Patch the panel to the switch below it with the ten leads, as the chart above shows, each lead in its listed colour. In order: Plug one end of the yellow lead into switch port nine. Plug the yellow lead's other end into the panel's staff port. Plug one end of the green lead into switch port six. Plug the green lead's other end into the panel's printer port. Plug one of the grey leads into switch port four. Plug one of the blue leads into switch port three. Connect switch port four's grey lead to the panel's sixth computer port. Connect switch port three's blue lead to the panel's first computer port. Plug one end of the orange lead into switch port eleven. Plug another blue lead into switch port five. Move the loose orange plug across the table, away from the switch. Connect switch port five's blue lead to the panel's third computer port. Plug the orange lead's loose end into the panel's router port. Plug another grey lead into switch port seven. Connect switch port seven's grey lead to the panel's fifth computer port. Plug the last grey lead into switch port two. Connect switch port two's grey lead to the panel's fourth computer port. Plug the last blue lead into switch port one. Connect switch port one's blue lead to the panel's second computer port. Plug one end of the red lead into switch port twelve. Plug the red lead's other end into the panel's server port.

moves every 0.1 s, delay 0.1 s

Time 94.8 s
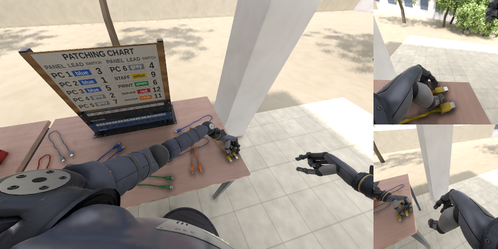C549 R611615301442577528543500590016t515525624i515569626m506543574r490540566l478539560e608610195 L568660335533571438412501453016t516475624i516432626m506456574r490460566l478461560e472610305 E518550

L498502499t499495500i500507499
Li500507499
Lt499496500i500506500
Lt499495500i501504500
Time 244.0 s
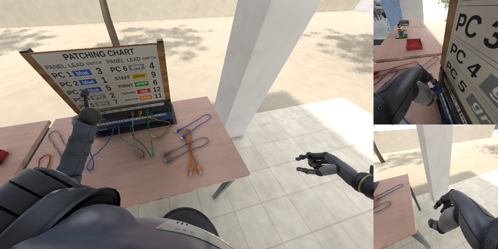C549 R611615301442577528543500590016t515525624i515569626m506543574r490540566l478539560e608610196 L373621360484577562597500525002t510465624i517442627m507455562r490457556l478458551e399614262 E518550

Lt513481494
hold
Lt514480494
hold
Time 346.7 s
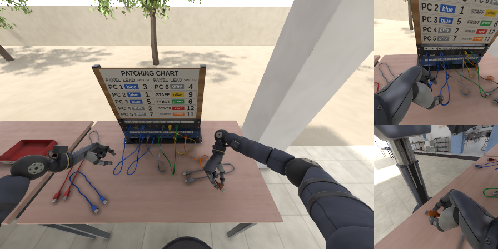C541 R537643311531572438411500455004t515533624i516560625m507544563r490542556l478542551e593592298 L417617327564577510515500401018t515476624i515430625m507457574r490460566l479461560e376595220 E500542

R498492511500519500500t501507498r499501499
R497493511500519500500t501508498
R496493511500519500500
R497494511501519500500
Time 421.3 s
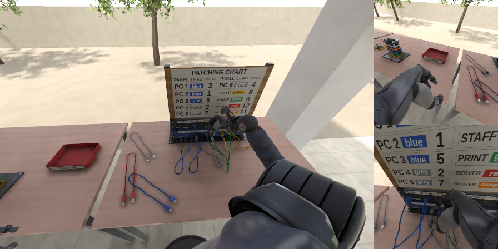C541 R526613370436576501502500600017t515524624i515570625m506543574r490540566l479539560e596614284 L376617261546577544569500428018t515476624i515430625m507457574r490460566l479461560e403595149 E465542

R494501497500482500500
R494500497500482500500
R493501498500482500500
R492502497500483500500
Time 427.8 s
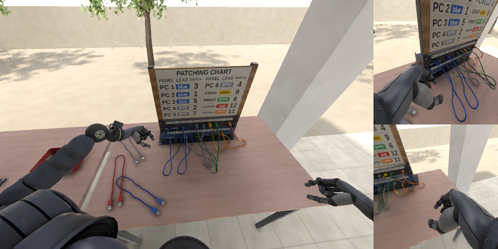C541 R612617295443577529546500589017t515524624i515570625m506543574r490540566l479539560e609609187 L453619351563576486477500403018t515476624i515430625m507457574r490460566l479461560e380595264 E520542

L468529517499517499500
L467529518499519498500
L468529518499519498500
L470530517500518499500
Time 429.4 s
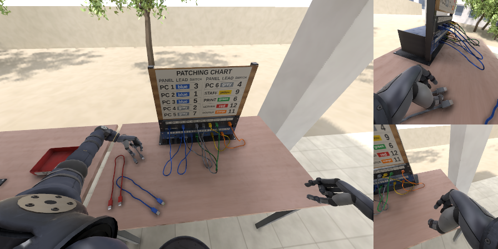C541 R612617295443577529546500589017t515524624i515570625m506543574r490540566l479539560e609609187 L425654362547572449427500432018t515476624i515430625m507457574r490460566l479461560e401600300 E520542

L510519496
L504516499
L501509500
hold
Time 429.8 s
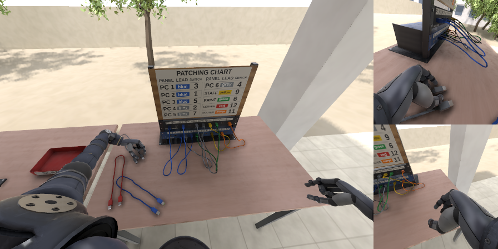C541 R612617295443577529546500589017t515524624i515570625m506543574r490540566l479539560e609609187 L429662361547572449427500432018t515476624i515430625m507457574r490460566l479461560e404603300 E520542

L499501499
Lt500495499i501505499m499500499r500500499l500500499
Lt500490498i501510498m500500497r500500497l500500497
Lt501484496i502516496
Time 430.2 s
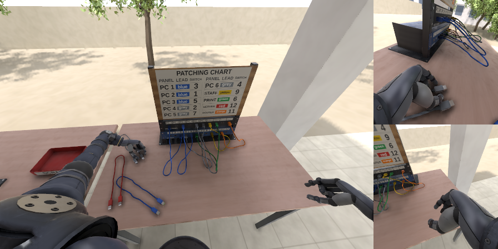C541 R612617295443577529546500589017t515524624i515570625m506543574r490540566l479539560e609609187 L429662361547572449427500432017t516475624i515431625m507457574r490460566l479461560e405603300 E520542

Lt501484496i502515496m500500497r500500497l501500497
Lt500490498i501509498m500500497r500500497l501499497
Lt499497500i500504500m500500497
Lt500499500i500502500m500500497r500500497l500500498
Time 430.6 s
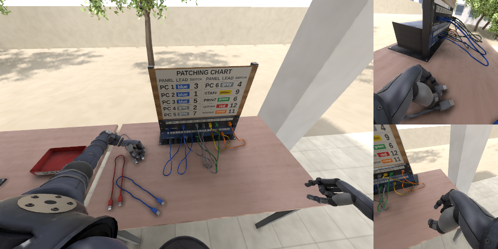C541 R612617295443577529546500589017t515524624i515570625m506543574r490540566l479539560e609609187 L429662361547572449427500432003t516466623i516440624m506457570r490460562l479460556e405603300 E520542

Lm500500497r500500497l500500498
Lt500495499i501506499m500500497l500500498
Lm500500497r500499498l500499498
L501498500t500494499m500499498l500499498
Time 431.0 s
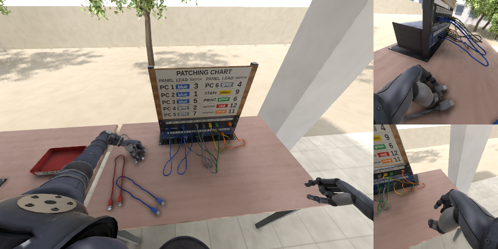C541 R612617295443577529546500589017t515524624i515570625m506543574r490540566l479539560e609609187 L429662361547572449427500432004t516467623i516440624m507457566r490460558l479460553e405603300 E520542

L501487499t500493499m500499498
L502476498500499500500i500506498r499499499l500499499
L504470496500494500500i501507498m500499499
L506469493500489500500
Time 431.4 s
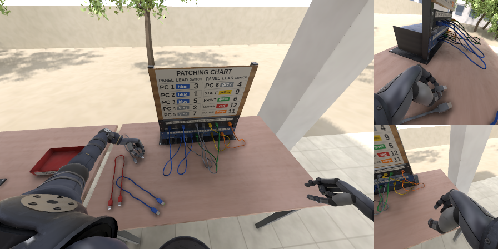C541 R612617295443577529546501589017t515524624i515570625m506543574r490540566l479539560e609609187 L429657361547572449427500431004t515467624i516440625m507456563r490459557l478459551e401602296 E520542

L507473491500485500500t501491498i502509498r500498499
L508478491501482500500t501492498i501508498
L510481491501481500500t501491497i501510497
L511483490500481500500t501493498i501508497e480493463
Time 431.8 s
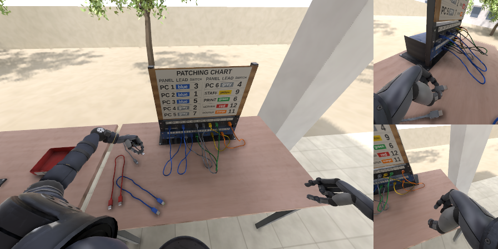C541 R612617295443577529546500589017t515524624i515570625m506543574r490540566l479539560e609609187 L432646358556573461443500418004t516466624i516440625m507455563r490457556l478458551e390602280 E520542

L513484489500481500500e483491465
L514485489500481500500
L515486489500481500500
L516488489500481500500
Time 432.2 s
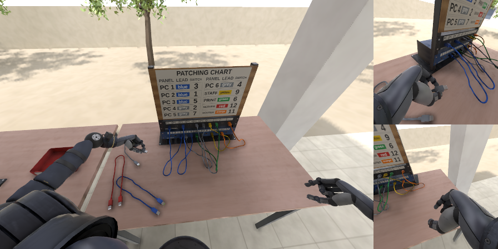C541 R612617295443577529546500589017t515524624i515570625m506543574r490540566l479539560e609609187 L438639354565573479469500405004t516467624i516440625m507455563r490457556l478458551e382598264 E520542

L517488489500481500500
L518489489500481500500
L519489490500481500500e505509480
L520489491500481500500e517527480
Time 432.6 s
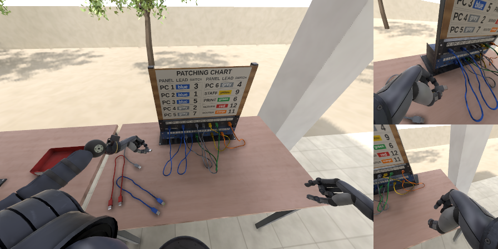C541 R612617295443577529546500589017t515524624i515570625m506543574r490540566l479539560e609609187 L446633350567574498498500400004t515467624i516440625m507455563r490457556l478458551e379594254 E520542

L520490493500481500500e528538482
L520491495500481500500
L520491496500481501500
L521492497500480501500t502491498
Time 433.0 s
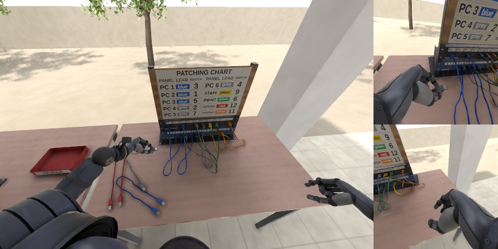C541 R612617295443577529546500589017t515524624i515570625m506543574r490540566l479539560e609609187 L454629348565574517526500403004t516467624i516440625m507455563r490457556l478458551e390609246 E520542

L521493499500480501500t501492498
L522493500499481501500
L522494501499481501500t501491497i501509497
L522495502500481501500
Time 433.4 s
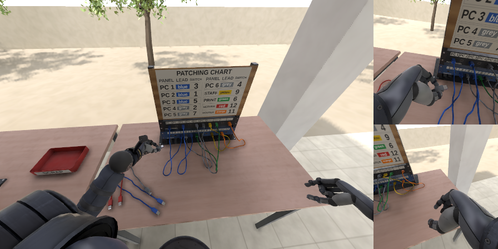C541 R612617295443577529546500589017t515524624i515570625m506543574r490540566l479539560e609609187 L463625348557575535553500415004t516466624i516440625m507455563r490457556l478458551e411625247 E520542

L522496504500481501500t502492497e551518514
L523497505500481501500t501490497i501510497e542512521
L523499507499481500500t502488496i502512496e531506528
L521501509499481500500t501493498i501507498e524502532
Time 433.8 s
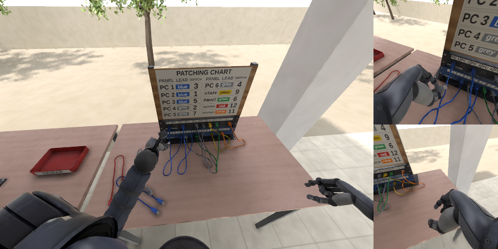C541 R612617295443577529546500589017t515524624i515570625m506543574r490540566l479539560e609609187 L473624350544575550575500434004t516466624i516440625m507455563r490457556l478458551e432633254 E520542

L519504510500481501500t501492498i501508498e521499534
L518507511500481501500t501493498e526499529
L515510513499481500500e534499520
L513512514499481500500e537498514
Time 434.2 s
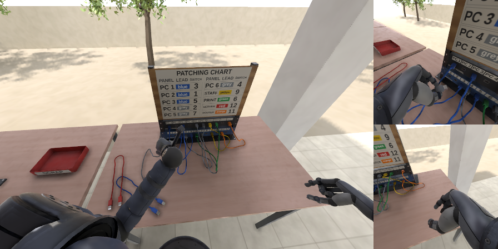C541 R612617295443577529546500589017t515524624i515570625m506543574r490540566l479539560e609609187 L481625354527575560591500459004t516466624i516440625m507455563r490457556l478458551e443633268 E520542

L510514513499482501500e534497512
L507515513499482500500e531495511
L505516514499481500500e526493515
L503518516500481500500e517491522
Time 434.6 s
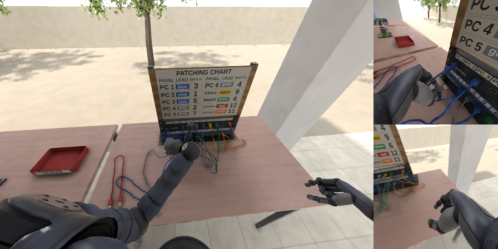C541 R612617295443577529546500589017t515524624i515570625m506543574r490540566l479539560e609609187 L485631361509576564599500486004t516466624i516440625m507455563r490457556l478458551e458632273 E520542

L499521520500485500500e511492522
L494524525499490500500
L492522526499495500500t500491498i501509497
L493517523t500489497i502511496
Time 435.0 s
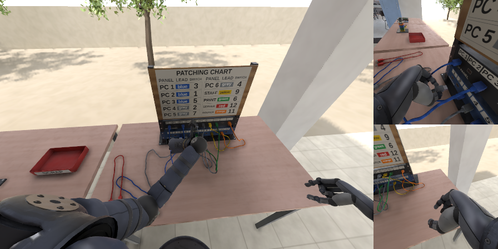C541 R612617295443577529546500589017t515524624i515570625m506543574r490540566l479539560e609609187 L484640369494577564600500509004t516466624i516440625m507455563r490457556l478458551e464628282 E520542

L495510518500500499500t500487496i502513495
L497503512t501485495i502515495
L499499507t501491498i501509498
L500499504t501492498i501508498
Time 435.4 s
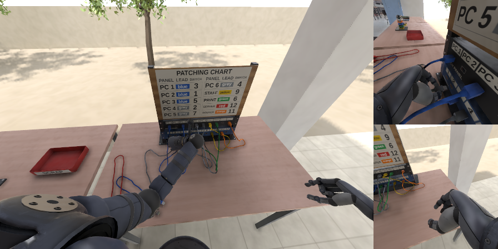C541 R612617295443577529546500589017t515524624i515570625m506543574r490540566l479539560e609609187 L481645378493577564599500511004t514466624i516440625m507455563r490457556l478458551e465626286 E520542

L500500502
Li502510497
hold
hold
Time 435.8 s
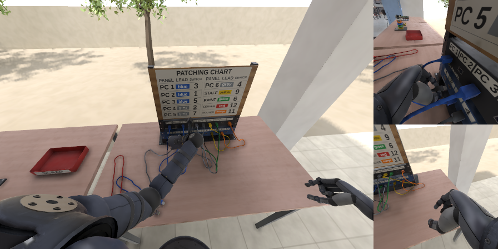C541 R612617295443577529546500589017t515524624i515570625m506543574r490540566l479539560e609609187 L482645379493577564599500511004t514466624i516440626m507455563r490457556l478458551e465626287 E520542

L499499501500499500500
L499498502500498500500
L500498503
L500499504
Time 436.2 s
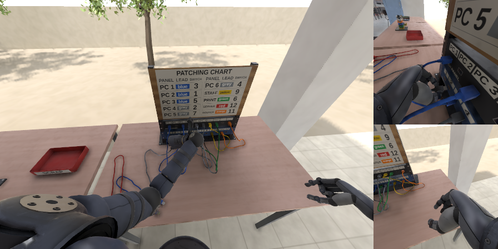C541 R612617295443577529546500589017t515524624i515570625m506543574r490540566l479539560e609609187 L481645379492577564599500512004t514466624i516440626m507455563r490457556l478458551e465626288 E520542

L500500504
L499500505
L500500505
L500500506
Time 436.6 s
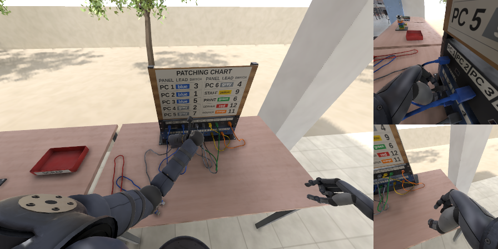C541 R612617295443577529546500589017t515524624i515570625m506543574r490540566l479539560e609609187 L481644381492577564599500513004t514466624i516440626m507455563r490457556l478458551e466625289 E520542

L500501507t502490498
L501501508500500500500t503489497i502513496
L501501507t503487496i502515495
Lt503485495i502517494
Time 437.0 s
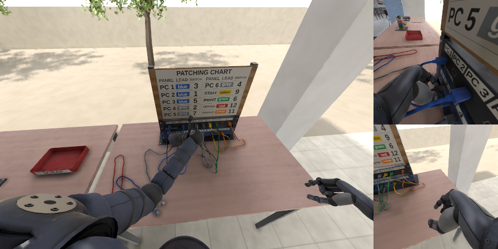C541 R612617296443577529546500589017t515524624i515570625m506543574r490540566l479539560e609609188 L481645383492577564599500513003t513465624i516439626m507455563r490457556l478458551e467624291 E520542

Lt504483494i503519493
Lt504481493i504520492
Lt504482493
L500501502t503487496i502515495m500500502r500501502l500501501
L500500501t502498499i500505498m500502507r500501504l500501503
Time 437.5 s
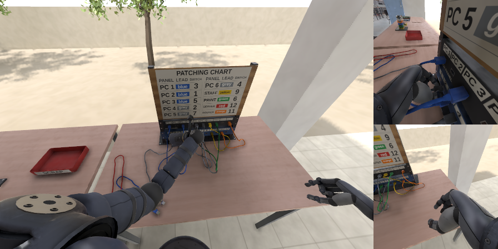C541 R612617295443577529546500589017t515524624i515570625m506543574r490540566l479539560e609609187 L481645383492577564599500513003t514464624i517440626m507455563r490457556l478458551e467624291 E520542

Lt502505501i499497500m500501507r500503507l501503506
L500501500t501506501i498497500r500502507l501502507
L501502491501502500500t501505501i498497500m500500502r500501505
L502503483m499500502r500500502
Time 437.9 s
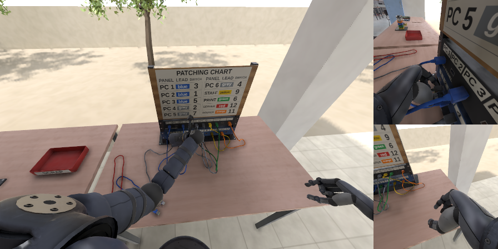C541 R612617295443577529546500589017t515524624i515570625m506543574r490540566l479539560e609609187 L481645383492576564599500513007t515468624i515437626m507456570r490460564l479461558e467624291 E520542

L501503487501502500500t500503500r500500502
L500501495t500500499m500500502l500500501
L500501499500500500500m500500502
Lt500499500m500500502
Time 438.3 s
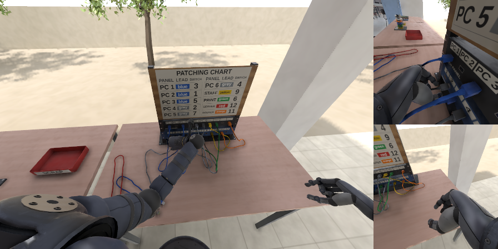C541 R612617295443577529546500589017t515524624i515570625m506543574r490540566l479539560e609609187 L482646378493575565599500510010t515471624i515435626m506456572r490460566l479461560e465626286 E520542

Lt500496500i500505499m500500502
L499499500i501506500
L498499501t500496500
L498500501t500496500i501504500
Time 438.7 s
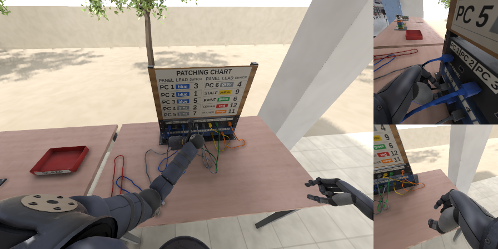C541 R612617295443577529546500589017t515524624i515570625m506543574r490540566l479539560e609609187 L482645378493576565599500511005t515467624i516440625m506457574r490460566l479461560e465626286 E520542

Li501505500
Lt500496500i500505500
Lt500496500
Lt500496499i500506498
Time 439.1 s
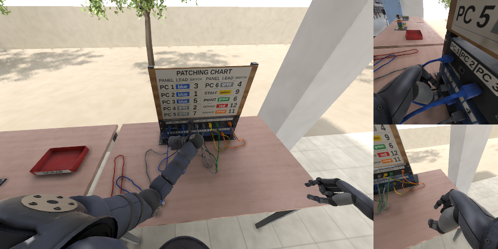C541 R612617295443577529546500589017t515524624i515570625m506543574r490540566l479539560e609609187 L482646379493576565599500511000t515464624i516443626m506457574r490460566l479461560e465626286 E520542

L500500502t502486495i503516494m500500498r500500498l500499498
L500500504t502481493i504521492m500500497r500500497l501500497
L501500506t502484494i503518493m500500497l501499497
L502499511t503483494i504520492m500500497r500500497l501499497
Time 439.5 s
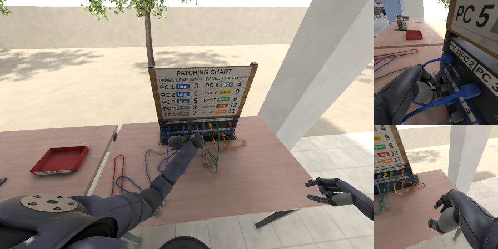C541 R612617295443577529546500589017t515524624i515570625m506543574r490540566l479539560e609609187 L482646379493576565599500511000t514462624i516445626m506456572r490460564l479461558e465626287 E520542

L503499515t503480492i504522490m500500497r500500497
L503499517t504478491i505525489m500500497l500500498e501493512
L502499516t504476490i505527487m500500497r500500497l500500498
L501500516m500500497l500500498
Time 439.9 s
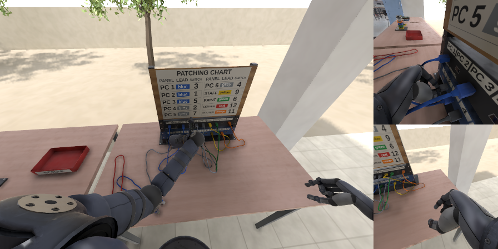C541 R612617296443576530546500589017t515524624i515570625m506543574r490540566l479539560e609609189 L482646382492576564599500512000t514461624i516444626m506456568r490460561l479460555e466625291 E520542

L501500516m500500497r500499497l500499498
Lm500500497l500499498
hold
L501500514r500499499
L500500507t503486494i503519492m500500501r500500501l500500501
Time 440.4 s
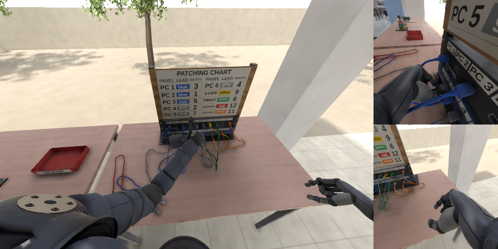C541 R612617296443576530546500589017t515524624i515570625m506543574r490540566l479539560e609609189 L482646382492577564599500512000t513460624i516444626m507456564r490459558l478459552e466624292 E520542

L500500499t502502499i501501498m500500505r500501504
L500497496t501514500i499488499m500500509l501502506
L501493494501502500500t500515501i499486500r500501507l500501504
L501487489501505500500t500513501i499486500m500500505
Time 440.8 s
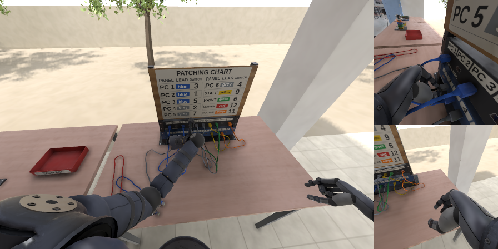C541 R612617295443577529546501589017t515524624i515570625m506543574r490540566l479539560e609609186 L482645379493576565599500511000t515464623i516441625m507456569r490460561l479460554e465626287 E520542

L499484486500509500500t500505501i499491500r500499503l500500502
L498485488500514500500i500494499r500499501
L497488491500518500500i500497499
L497489491501519500500i500499500l500500501e469507489
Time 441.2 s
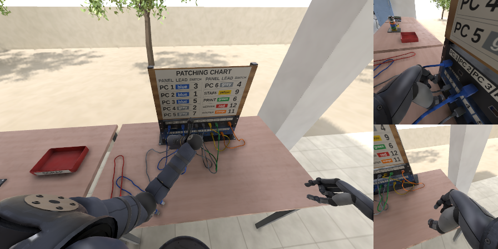C541 R612617295443577529546500589017t515524624i515570625m506543574r490540566l479539560e609609187 L483639375502575566600500498020t515476625i515427625m507456574r490460565l479460558e460629283 E520542

L498488491501519500500i500501500e468505491
L498488491501519500500i500502501e466502494
L498488491500519500500i500502500e464499496
L498488491500519500500i500502500l501501501e465498496
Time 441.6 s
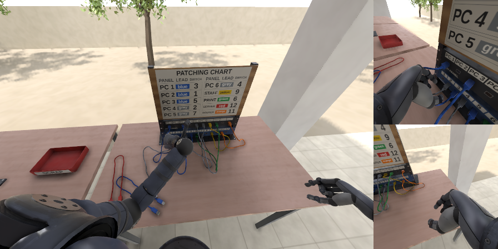C541 R612617295443577529546500589017t515524624i515570625m506543574r490540566l479539560e609609187 L483634371521575563595500469020t515476625i515427625m507456574r490459566l478460559e446631279 E520542

L497489491500519500500i500502500
L497489491501519500500i500502501
L498488492501519500500
L498488492500519500500i500502500
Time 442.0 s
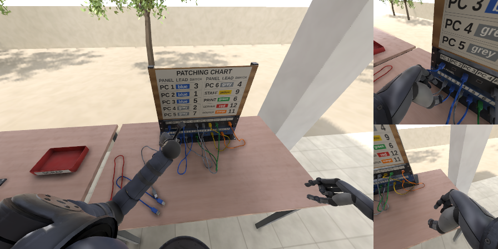C541 R612617295443577529546500589017t515524624i515570625m506543574r490540566l479539560e609609187 L483629366538575555582500443018t515476625i515430625m507456574r491459566l479461560e432629276 E520542

L497490491500519499500i500501500e465488498
L497490491500519499500e463486498
L497490491500519500500e464484499
L497491491500519500500
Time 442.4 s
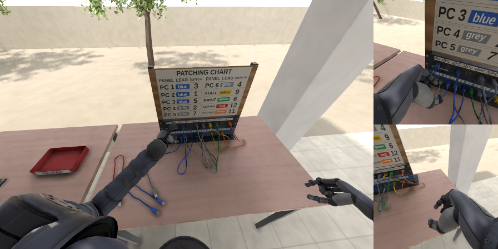C541 R612617295443577529546500589017t515524624i515570625m506543574r490540566l479539560e609609187 L482625362552574542562500422018t515476625i515431626m507456574r491459566l479461560e417625275 E520542

L497492490500519499500
L497492490500519499500
L497492490500519499500
L496493490500519499500
